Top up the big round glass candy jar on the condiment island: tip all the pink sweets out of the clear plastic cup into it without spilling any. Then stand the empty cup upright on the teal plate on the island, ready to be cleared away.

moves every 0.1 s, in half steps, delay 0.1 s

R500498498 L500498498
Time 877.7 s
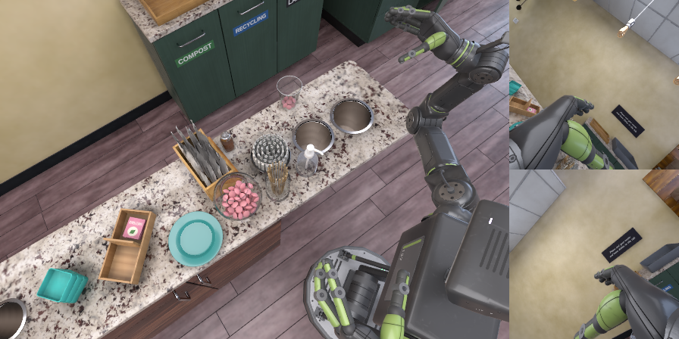C566 R570632390401502486487467593096t515488623i521606624m504606625r487607622l472604602e619716384 L527619257511502599598516489096t515512623i521394624m504394625r487393622l472396602e501669167

R494502503
R485506511
R472518528501498494500
R458532547499498486500
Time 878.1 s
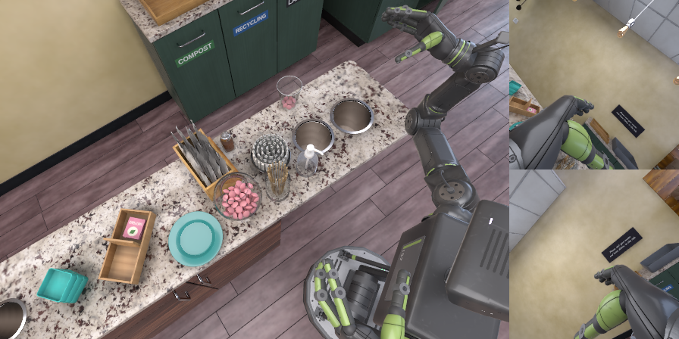C566 R566635395401505485485467593096t515488623i521606624m504606625r487607622l472604602e618718383 L527619257511502599598516489096t515512623i521394624m504394625r487393622l472396602e501669167

R451544558498496478500
R450552562496494474500
R452560562496494472500 L500500498
R457564558498494472500
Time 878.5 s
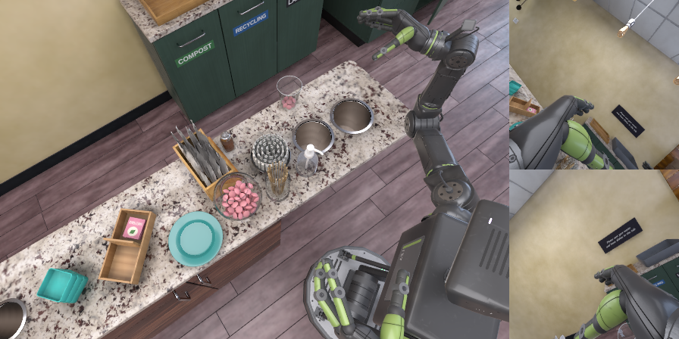C566 R556646407404521481476473593096t515488623i521606624m504606625r487607622l472604602e619719383 L527619258511502599598516489096t515512623i521394624m504394625r487393622l472396602e501669167

R463568557498494474500
R465570555496496476500
R467574555498496476500
R471576554498494478500
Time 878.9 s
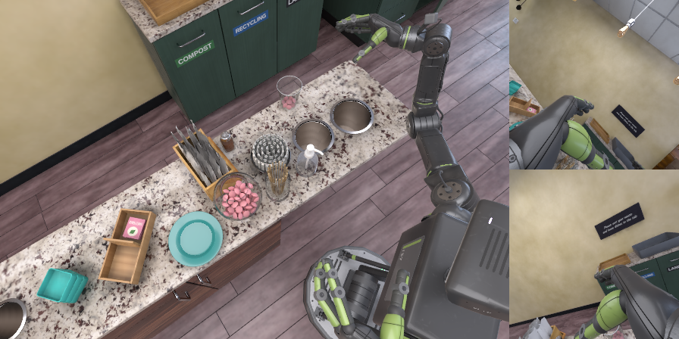C566 R548665421412541476466480592096t515488623i521606624m504606625r487607622l472604602e620719383 L527619258511502599598516489096t515512623i521394624m504394625r487393622l472396602e501669167

R474578550498494480500
R476580548498496482500
R476584546497496484500
R478584544497494484500
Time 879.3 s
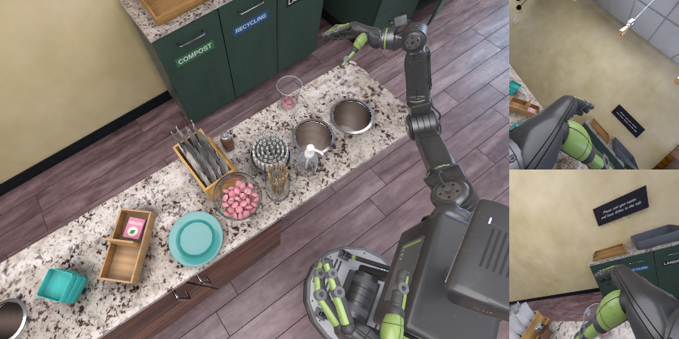C566 R542684432419552471460488591096t515488623i521606624m504606625r487607622l472604602e619721382 L526619258511502599598516489096t515512623i521394624m504394625r487393622l472396602e501669167

R480584542497494486500
R480586540497496488500
R479590538495496488500
R479588534497496490500
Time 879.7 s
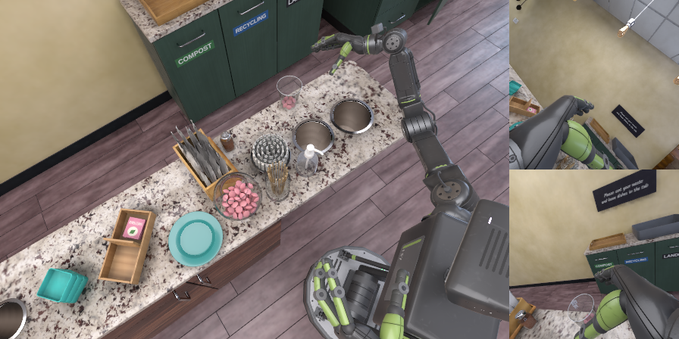C566 R538701440425557467455494589096t515488623i521606624m504606625r487607622l472604602e615723382 L526619258511502599598516489096t515512623i521394624m504394625r487393622l472396602e501669167

R479588530497498492500
R478592526497498492500
R476582518497498494500
R473570508
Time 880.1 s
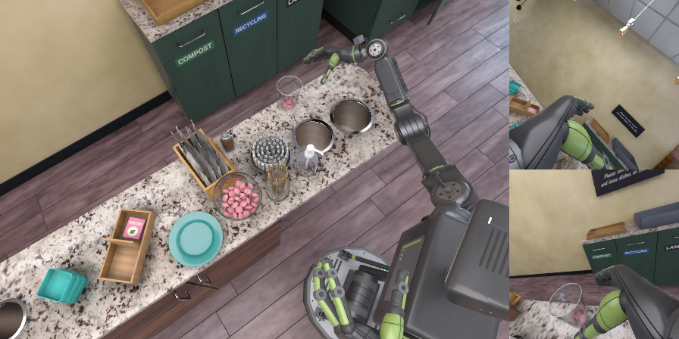C566 R533723446430561463453499588096t515488623i521606624m504606625r487607622l472604602e610725381 L526619258511502599598516489096t515512623i521394624m504394625r487393622l472396602e501669167

R478550498500500498500
R485530493
R491510493500500500500
hold
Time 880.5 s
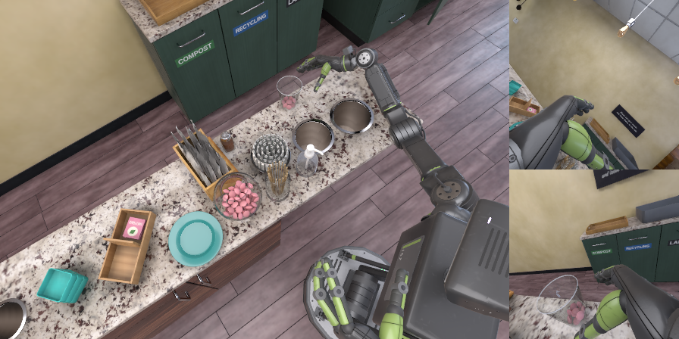C566 R530730445430561462452500588096t515488623i521606624m504606625r487607622l472604602e608728379 L526619258511502599598516489096t515512623i521394624m504394625r487393622l472396602e501669167

hold
R502498498
hold
R500498496
R495502494
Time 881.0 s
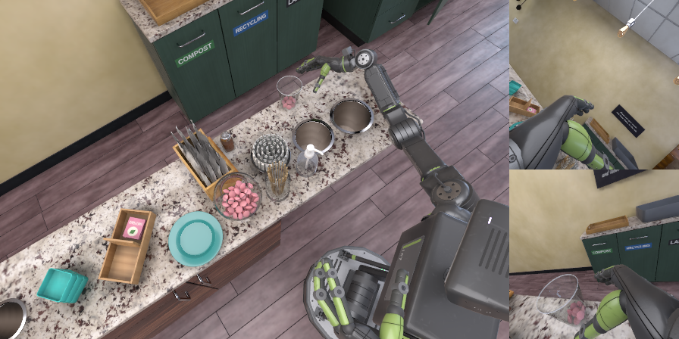C566 R529730445430561462452500588096t515488623i521606624m504606625r487607622l472604602e608728379 L526619258511502599598516489096t515512623i521394624m504394625r487393622l472396602e501669167

R485512491
R473524486
R463530483
R460530478
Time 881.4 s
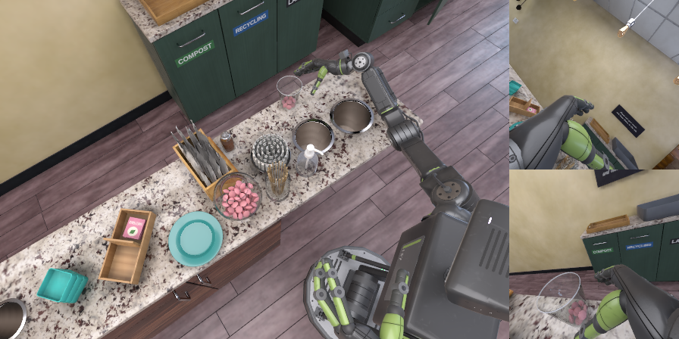C566 R524735443430561462452500588096t515488623i521606624m504606625r487607622l472604602e606731378 L526619258511502599598516489096t515512623i521394624m504394625r487393622l472396602e501669167

R460524476
R464516477
R470510481t500505501i500495501m500495500r500495500l500497502
R481506486
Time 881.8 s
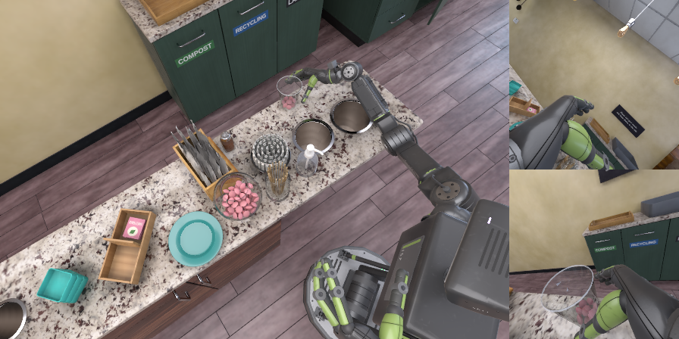C566 R517739439430561462452500588096t515488623i521606624m504606625r487607622l472604602e602734375 L526619258511502599598516489096t515512623i521394624m504394625r487393622l472396602e501669167

R489502491i500493501m500495500r500495500l500497502
Rt500506500i500494500m500495500r500495500l500496502
Rt500506500i500495500m500495500r500495500
Rt500506500i500496500m500495500r500495500l500497502
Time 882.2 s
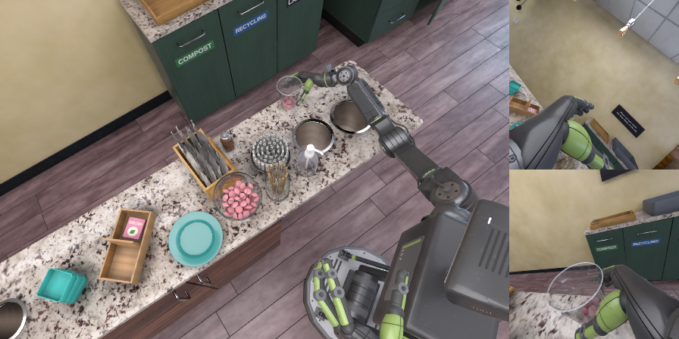C566 R514740438430561462452500588087t515495624i521596626m504599625r488599622l472600605e601735375 L526619258511502599598516489096t515512623i521394624m504394625r487393622l472396602e501669167

Rt500506500i500495500m500495500r500495500
Rt500506500i500495500m500495500r500495500l500498501
Rt500506500i500496500m500495500r500495500l501495502
Rt500503500i500495500m500495500r500495500l500495502
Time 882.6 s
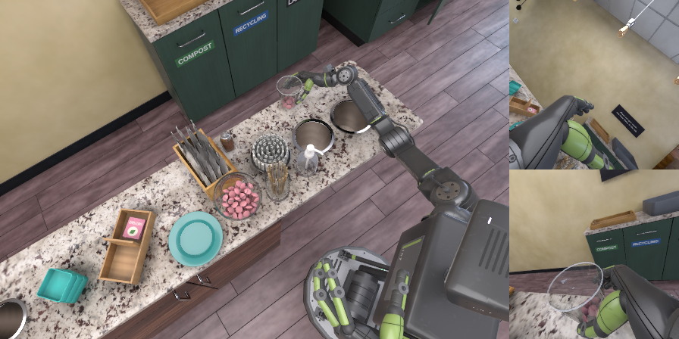C566 R514740438430561462452500588075t515502624i521591625m504593625r488593622l472596607e601735375 L526619258511502599598516489096t515512623i521394624m504394625r487393622l472396602e501669167

Rt500501500i501500500m500495500r500495500
Ri500501500m500495500r500495500l500495501
Ri500501500m500495500r500495500l500495500
Rm500495500r500495500l500497500
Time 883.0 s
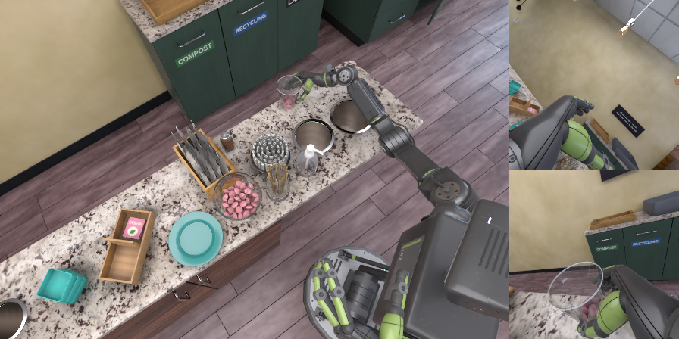C566 R514740438430561462452500588072t515502624i521592625m504587625r488587622l473587610e601735375 L526619258511502599598516489096t515512623i521394624m504394625r487393622l472396602e501669167

Rm500495500r500495500
Rt500506501i500498500m500499500r500499500l499502498
Rt500511501i500496501
Rt501516500i500494500m500499499
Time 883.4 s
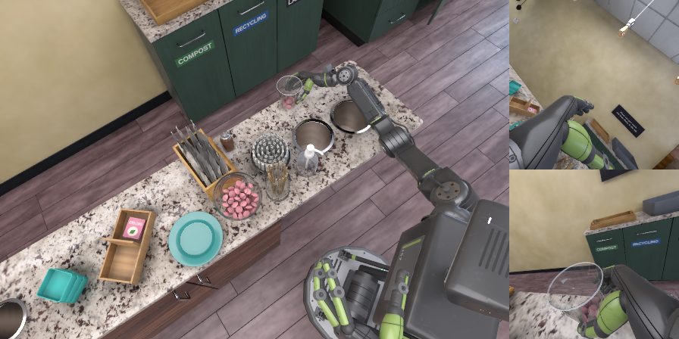C566 R514740438430561462452500588070t515503624i521591625m504585625r488583622l473584610e601735375 L526619258511502599598516489096t515512623i521394624m504394625r487393622l472396602e501669167

Rt501513500m500497499
R500498498i500493500m500495499l500501500
Rt500510500i500492501
R500496496
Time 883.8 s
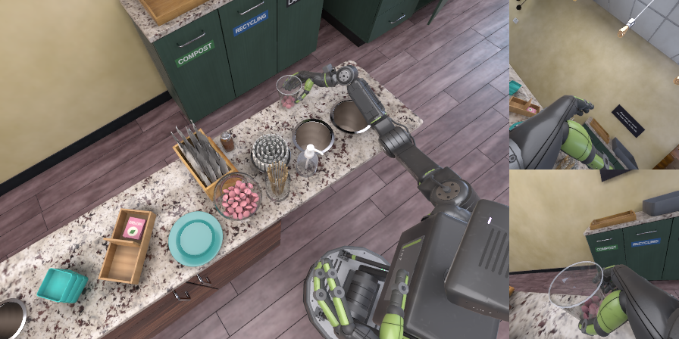C566 R514740438430561462452500588067t515506625i521591625m504586625r488584622l473586609e601735375 L526619258511502599598516489096t515512623i521394624m504394625r487393622l472396602e501669167

hold
R502496496
hold
hold
R500494498
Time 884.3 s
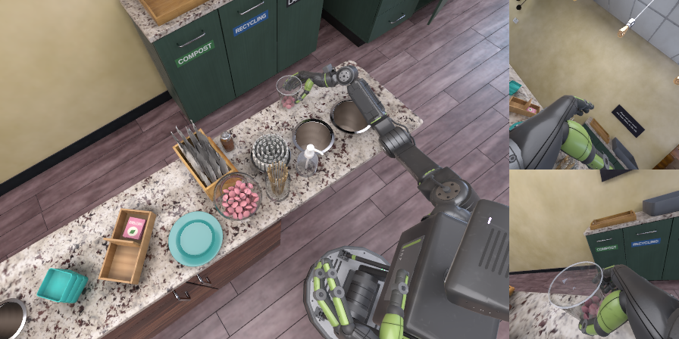C566 R514740438430561462452500588067t515506625i521591626m504586625r488584622l473586609e602735375 L526619258511502599598516489096t515512623i521394624m504394625r487393622l472396602e501669167

R500488498
R500480496
R499464494
R495448488
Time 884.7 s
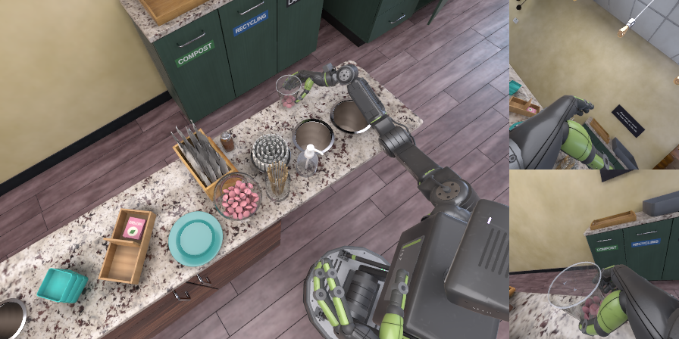C566 R514736437430561462452500588067t514506625i521591626m504586625r488584622l473586609e601734376 L526619258511502599598516489096t515512623i521394624m504394625r487393622l472396602e501669167

R486432475500498500500
R477424462500496500500
R468420447500494500500
R461422436498490500500
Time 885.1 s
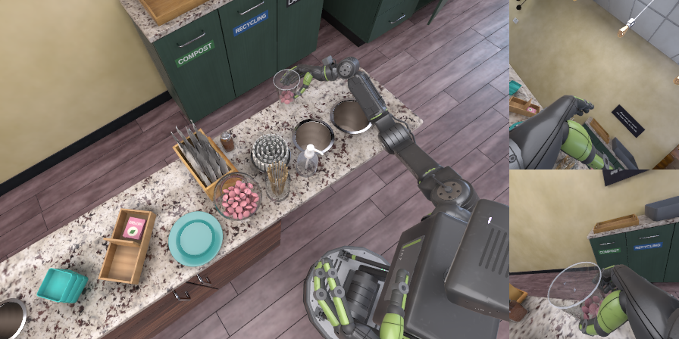C566 R511723431431561461451500587067t514506625i521591626m504586625r488584622l473586609e599730377 L526619258511502599598516489096t515512623i521394624m504394625r487393622l472396602e501669167

R456428428498488502500
R454434424500486500500t502510500i499493500m500496500
R453438420504486498500
R453440420510486499500
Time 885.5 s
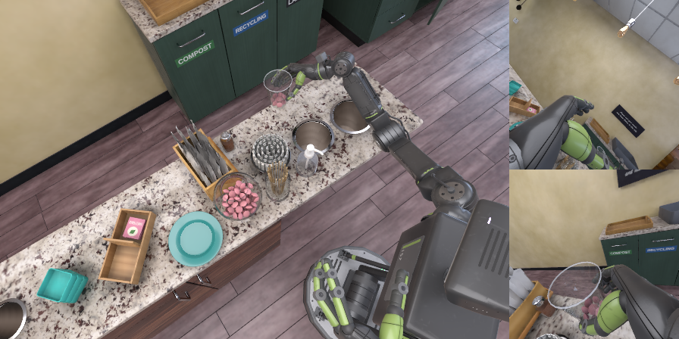C566 R501709416435561455443500582067t515506625i521591626m504586625r488584622l473586609e591726377 L526619258511502599598516489096t515512623i521394624m504394625r487393622l472396602e501669167

R454446426520486498500
R460450434531488495500
R465454443535490495500
R467458445535490495500
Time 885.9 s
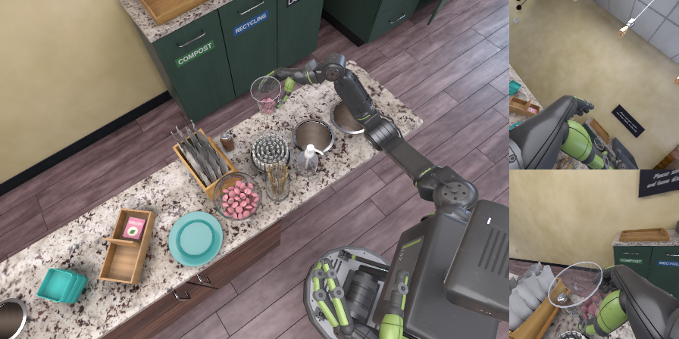C566 R492698401441571461436488576067t515506625i520591625m504586625r488584622l473586609e584721376 L526619257511502599598516489096t515512623i521394624m504394625r487393622l472396602e501669167

R469460445537490495500
R469460443536490497500
R469462441536490497500
R469464439536490497500t499510500
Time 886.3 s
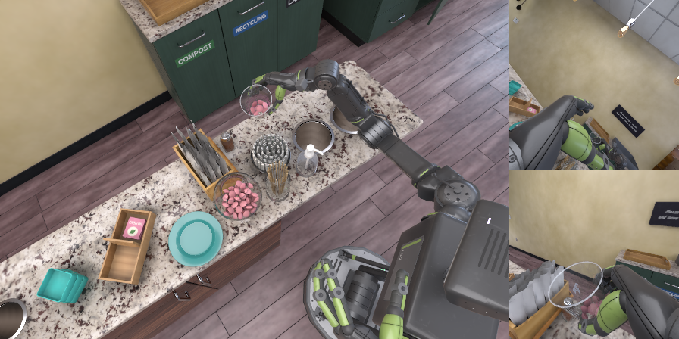C566 R485690390445581478430471565067t515506625i520591625m504586625r488584622l473586609e577716375 L526619257511502599598516489096t515512623i521394624m504394625r487393622l472396602e501669167

R469466437536490499500
R469468435536490499500
R472472433536490499500
R470474429536492499500
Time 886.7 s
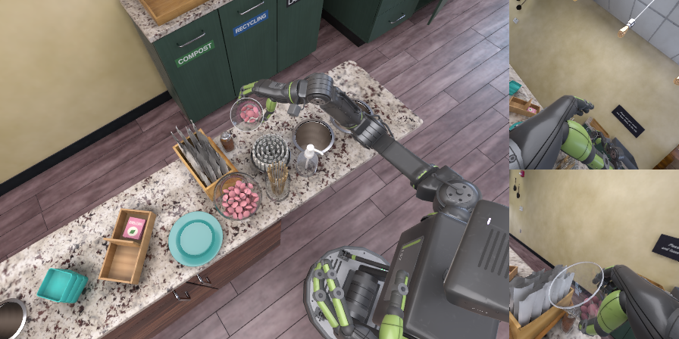C566 R478684376448585497425456550067t514506625i520591625m504586625r488584622l473586609e570711372 L526619257511502599598516489096t515512623i521394624m504394625r487393622l472396602e501669167

R468476427536494501500
R468478425534496501500
R470484427524496502500
R473490435514498501500
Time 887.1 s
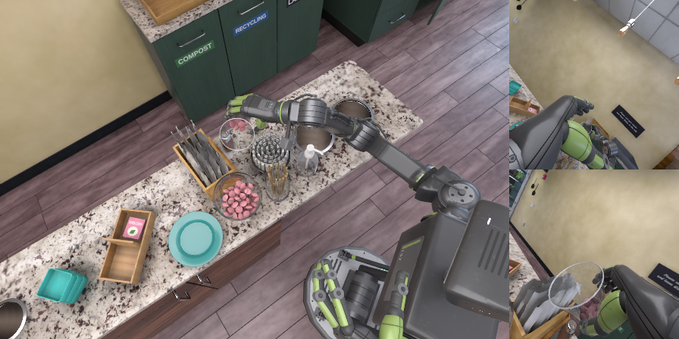C566 R470679359447583518424444533067t514506625i520590625m504586625r488584622l473586609e562708366 L526619257511502599598516489096t515512623i521394624m504394625r487393622l472396602e501669167

R482494454508500501500
R490498475
R499500490
hold
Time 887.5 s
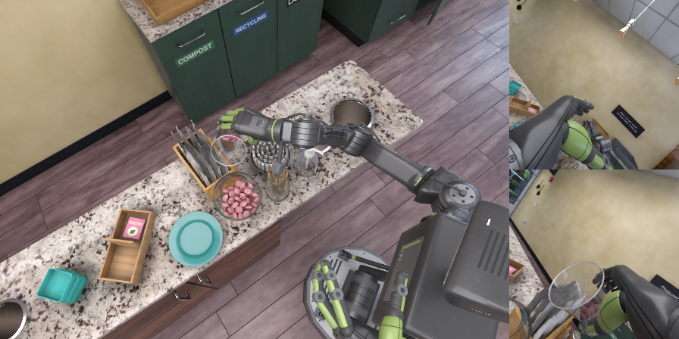C566 R466679352447582521424443531067t514506625i520590625m504586625r488584622l473586609e558707363 L526619257511502599598516489096t515512623i521394624m504394625r487393622l472396602e501669167

hold
hold
hold
hold
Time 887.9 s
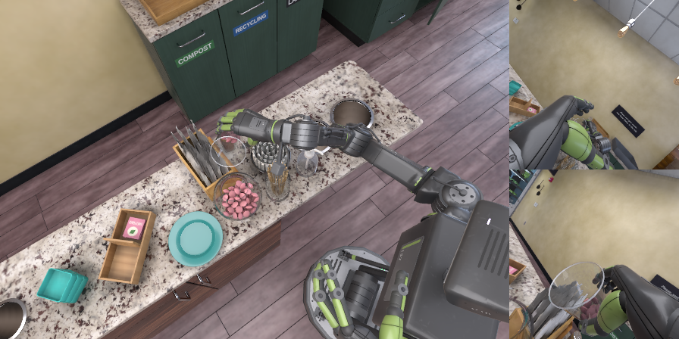C566 R466679352447582520424443531067t514506625i520590625m504586625r488584622l473586609e558707363 L526619257511502599598516489096t515512623i521394624m504394625r487393622l472396602e501669167

R504496502
R506496505
hold
hold
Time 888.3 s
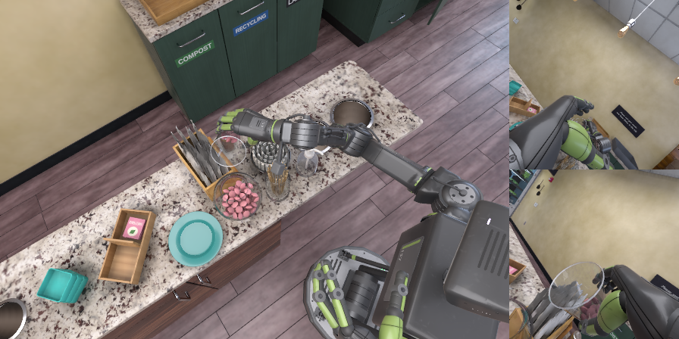C566 R467679353447582520424443531067t514506625i520590625m504586625r488584622l473586609e559707363 L526619257511502599598516489096t515512623i521394624m504394625r487393622l472396602e501669167

hold
R502500496506500501500
R503500494512500501500
R505500490520500500500e504496504
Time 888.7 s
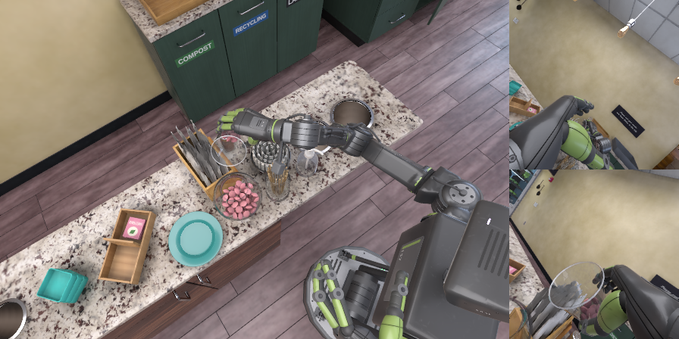C566 R467679353447582523424442529067t514506625i520590625m504586625r488584622l473586609e559707363 L526619257511502599598516489096t515512623i521394624m504394625r487393622l472396602e501669167

R507500487528502500500e504494504
R505498484532502501500e502496502
R505496484532500501500e500492502
R505494486528500500500e500492502
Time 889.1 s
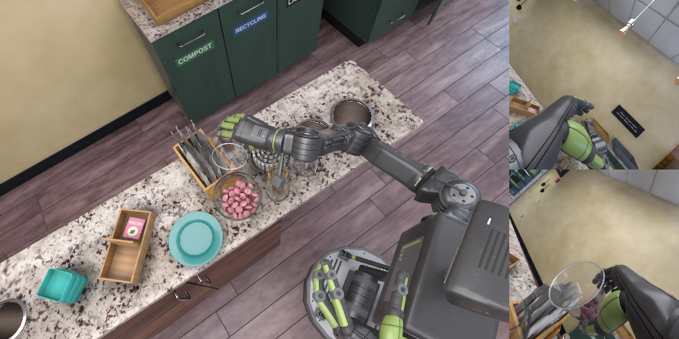C566 R467679350447575540424437517067t514506625i520590625m504586625r488584622l473586609e559706364 L526619257511502599598516489096t515512623i521394624m504394625r487393622l472396602e501669167

R507494489524502500500e500498500
R505492490520502502500
R505496492518500500500
R505496492516500499500
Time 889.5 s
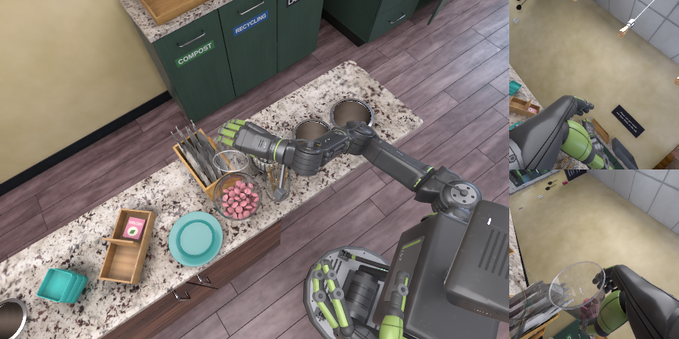C566 R468678348447566553425434507067t514506625i520590625m504586625r488584622l473586609e559705364 L526619257511502599598516489096t515512623i521394624m504394625r487393622l472396602e501669167

R505494494514500501500
R505492494512500501500i501494501
R505492494510500501500
R503494494510500501500
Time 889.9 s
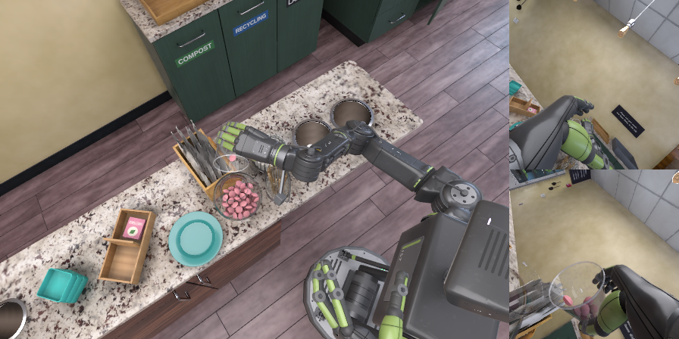C566 R468677347447561559425434500067t514506625i521591626m504586625r488584622l473586609e559704364 L526619257511502599598516489096t515512623i521394624m504394625r487393622l472396602e501669167

R503494494512500501500
R505494494512500501500
R505494494510500501500
R505494494510500501500
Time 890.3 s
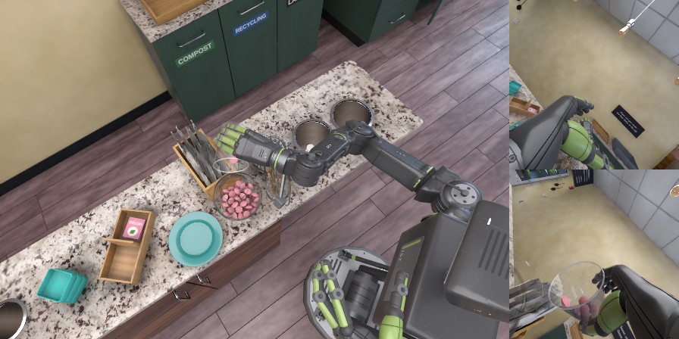C566 R468676346446555564425434494067t514506625i522591626m504586625r488584622l473586609e558704364 L526619257511502599598516489096t515512623i521394624m504394625r487393622l472396602e501669167

R505494494510500499500
R503496494510500499500
R503496494510500501500
R503494494510500501500
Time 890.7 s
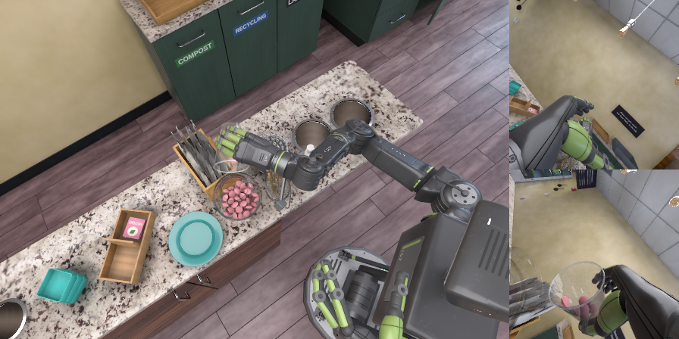C566 R468675344447550568425435490067t514506625i522591626m504586625r488584622l473586609e558703363 L526619257511502599598516489096t515512623i521394624m504394625r487393622l472396602e501669167

R505494494510500501500
R505496494510500501500
R504496496510500501500
R504494496510500501500
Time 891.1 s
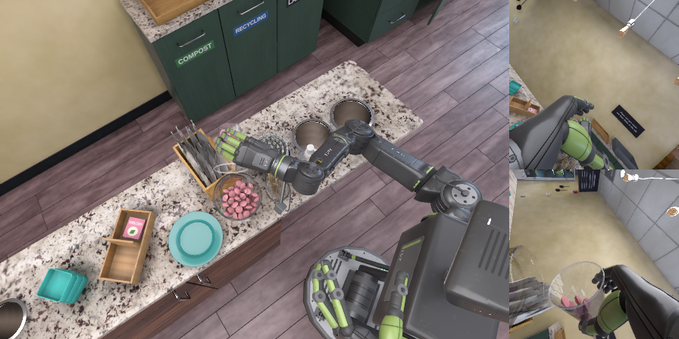C566 R468675343447545572425435485067t514506625i522591626m504586625r488584622l473586609e558703363 L526619257511502599598516489096t515512623i521394624m504394625r487393622l472396602e501669167

R505496494510500501500
R503496494510500501500t501510500i499493500
R503496494510500501500
R505494494510500501500
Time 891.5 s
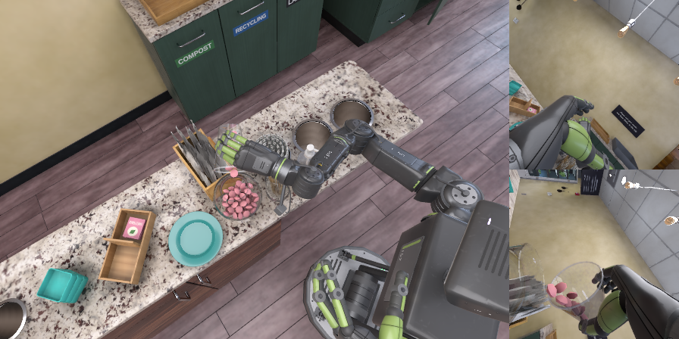C566 R468674342446538575426436479067t515506625i521590626m504586625r488584622l473586609e558702363 L526619257511502599598516489096t515512623i521394624m504394625r487393622l472396602e501669167

R505496492510500501500
R503496494508500501500
R503496494508500501500
R503496494510500501500
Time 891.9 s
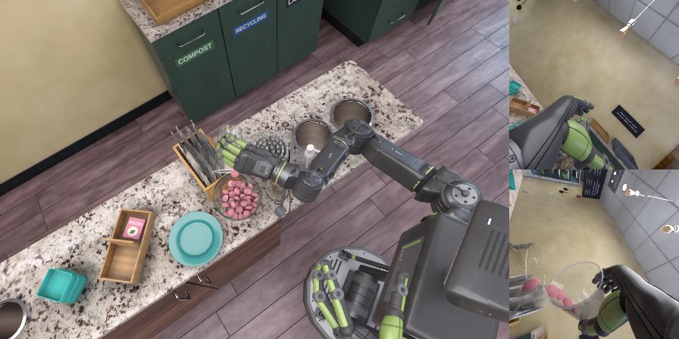C566 R468673341446533578426438475067t515506625i521590626m504586625r488584622l473586609e557702363 L526619257511502599598516489096t515512623i521394624m504394625r487393622l472396602e501669167

R505496494510500499500e500488502
R505496494510500499500
R505496494510500501500
R503494494510500501500
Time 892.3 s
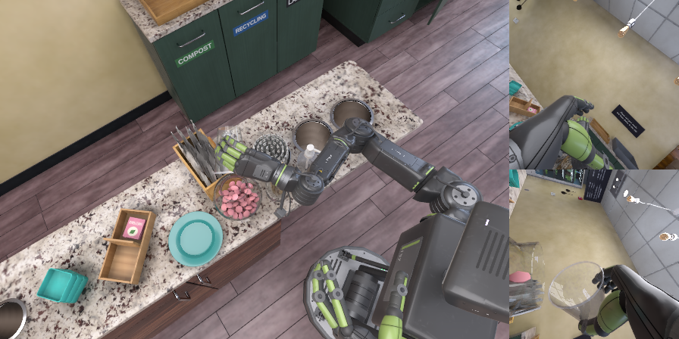C566 R468673339447527580426440471067t515506625i521590626m504586625r488584622l473586609e557700363 L526619257511502599598516489096t515512623i521394624m504394625r487393622l472396602e501669168

R503498494510500501500
R503498494510500501500
R505498494508500501500
R505496494508500501500
